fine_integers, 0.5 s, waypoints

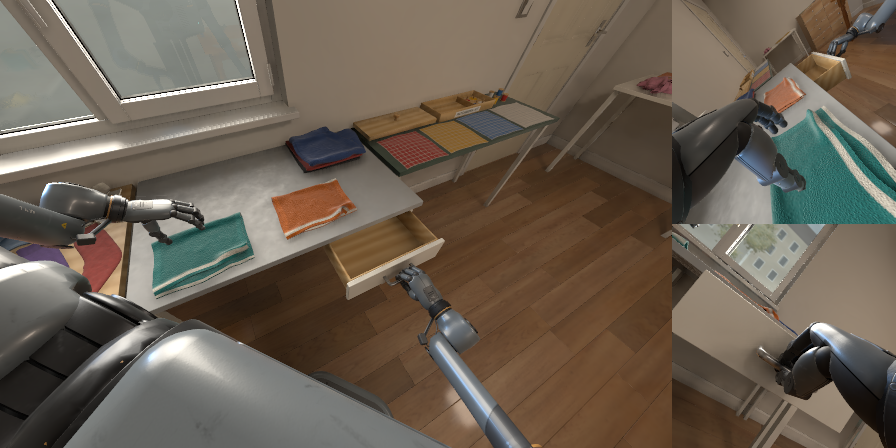R 520 -45 676, 48 54 -69, 47 51 72, 0, tips 16 39 121, 24 52 123, 6 49 124, -13 56 121. L 325 578 867, 14 -14 -98, -76 62 -20, 80, tips 17 1 124, 28 -94 125, 6 -95 125, -17 -95 121. Base. Head 22 50. Camera 124 30 1371, 59 24 -77, 37 -93 0
51976,-4518,67614,9610,24862,10604,0,1584,3911,12078,2395,5191,12327,560,4943,12422,-1336,5579,12077,32481,57775,86676,-13116,27679,-2943,7972,1670,140,12394,2793,-9448,12473,560,-9516,12466,-1689,-9472,12065,0,0,0,3827,8733

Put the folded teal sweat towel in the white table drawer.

50781,-5881,68107,9578,24736,10655,0,2225,7074,10327,2203,3243,11266,560,3811,11714,-1240,4976,11789,32284,57683,86771,-13104,27658,-2945,7971,1682,131,12397,2758,-9518,12461,560,-9535,12467,-1655,-9494,12063,28,-1,-1,3807,8723
